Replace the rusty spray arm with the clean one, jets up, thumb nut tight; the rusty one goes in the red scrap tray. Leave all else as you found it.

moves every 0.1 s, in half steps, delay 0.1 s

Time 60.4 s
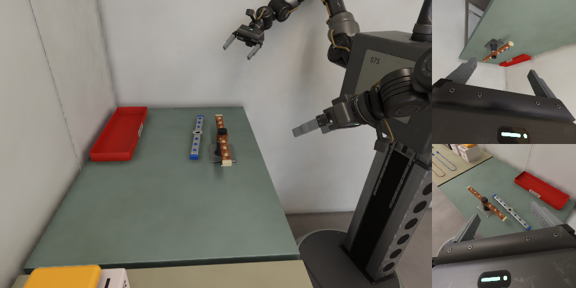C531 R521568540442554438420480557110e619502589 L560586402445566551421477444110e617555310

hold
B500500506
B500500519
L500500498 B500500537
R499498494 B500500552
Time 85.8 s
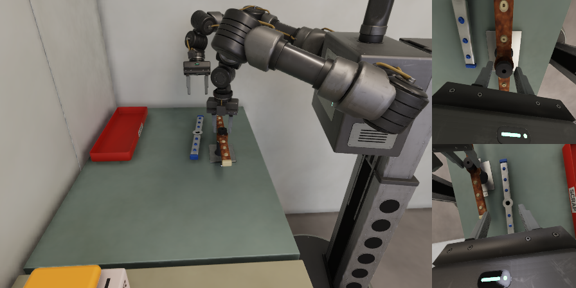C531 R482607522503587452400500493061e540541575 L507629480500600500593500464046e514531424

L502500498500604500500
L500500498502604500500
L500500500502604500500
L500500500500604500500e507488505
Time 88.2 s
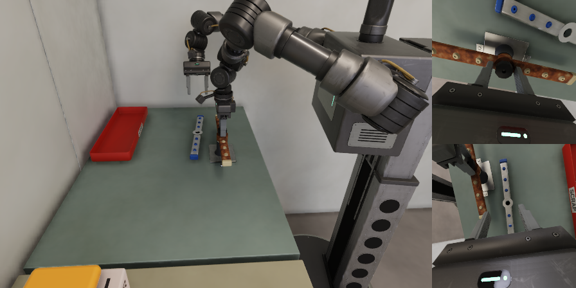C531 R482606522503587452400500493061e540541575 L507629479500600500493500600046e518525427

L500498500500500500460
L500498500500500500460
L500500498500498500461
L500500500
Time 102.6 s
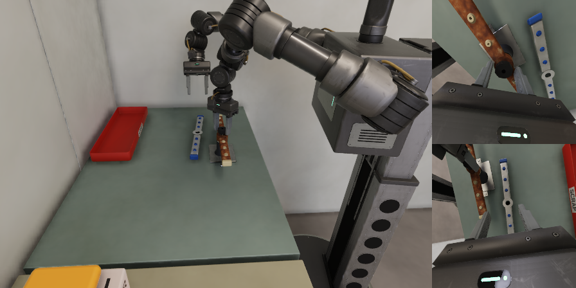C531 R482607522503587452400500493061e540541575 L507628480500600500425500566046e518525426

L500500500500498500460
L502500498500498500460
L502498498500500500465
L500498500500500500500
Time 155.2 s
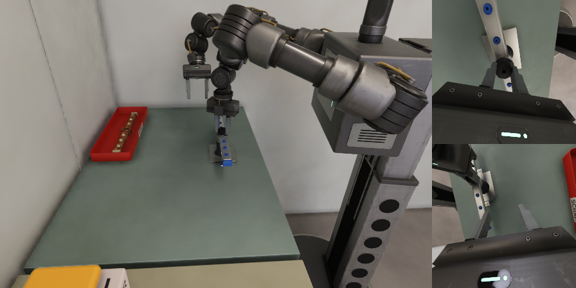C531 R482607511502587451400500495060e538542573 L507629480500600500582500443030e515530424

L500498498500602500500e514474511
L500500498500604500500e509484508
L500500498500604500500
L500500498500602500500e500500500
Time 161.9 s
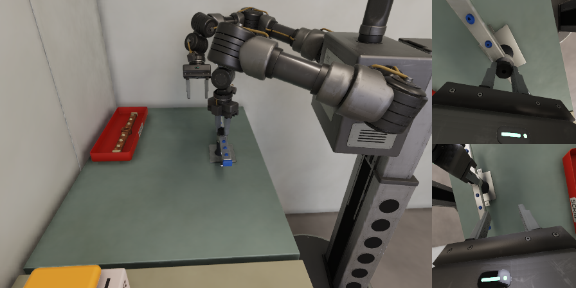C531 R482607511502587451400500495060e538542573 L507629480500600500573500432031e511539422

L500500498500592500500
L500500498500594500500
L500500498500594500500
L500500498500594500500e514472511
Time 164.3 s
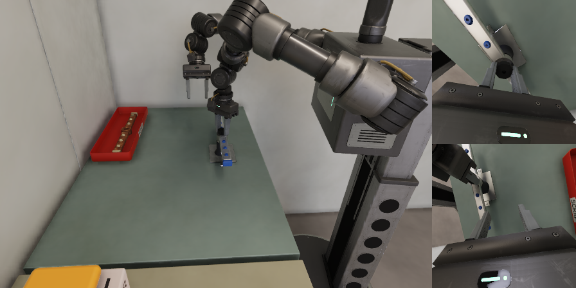C531 R482607511502587451400500495060e538542573 L507630479500600500426500568031e517526426

L502500498500508500500
hold
hold
hold
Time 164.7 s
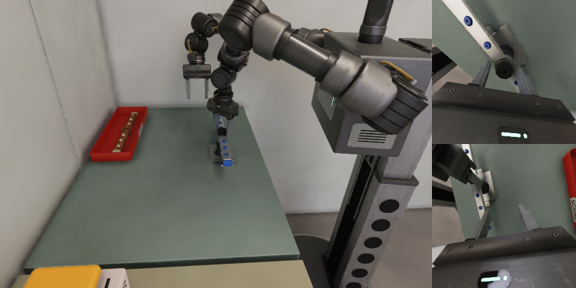C531 R482607511502587451400500495060e538542573 L508630479500600500428500570055e517526426

L500498500
L500482500
L500462500
L497438491502500502500
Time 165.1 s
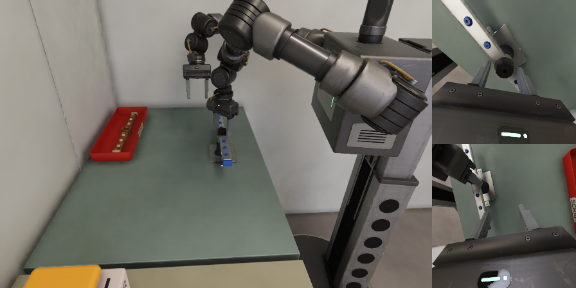C531 R482607511502587451400500495060e538542573 L507627479500600500429500570055e518523426

L498420477505500507500
L493422454508500513500
L489434431511500520500
L487448423512500522500
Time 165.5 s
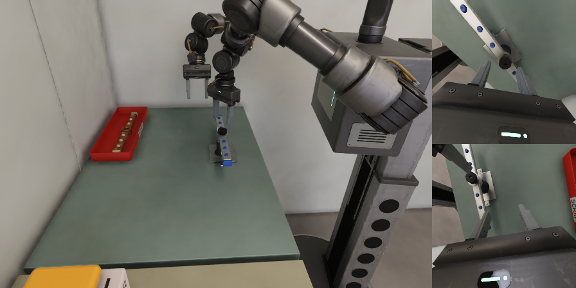C531 R482607512502587451400500495060e538542573 L506611472492600504429491570055e520510412

L487452421512500522500
L490462436511500518500
L493474454508500513500
L494484473505500509500
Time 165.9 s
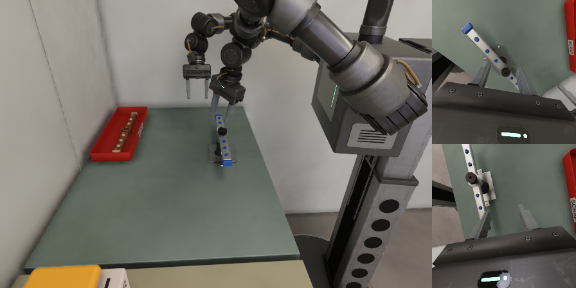C531 R482607511502587451400500495060e538542573 L504602457477596514432474568055e522502393

L496492485
L499496494
hold
hold
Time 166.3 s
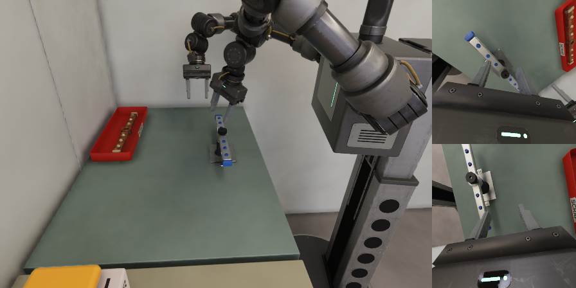C531 R482607511502587451400500495060e538542573 L503600454474595515433471568055e523502391

hold
hold
hold
hold
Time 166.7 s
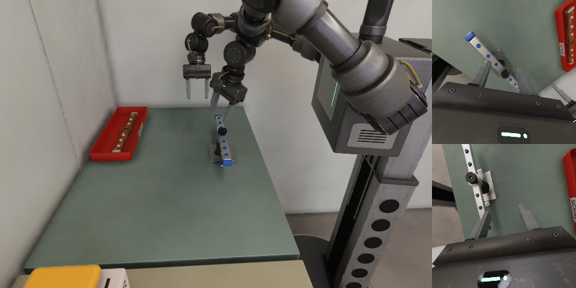C531 R482607511502587451400500495060e538542573 L503600454474596515433471568055e523502391

hold
hold
hold
hold
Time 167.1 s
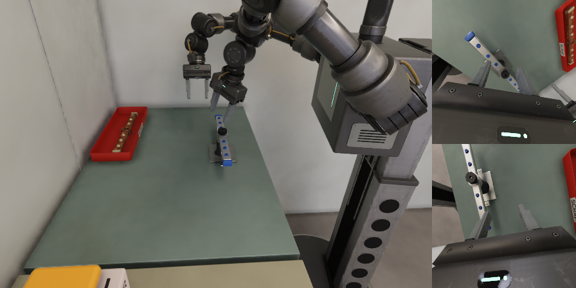C531 R482607511502587451400500495060e538542573 L503600454474596515433471568055e523502391

done
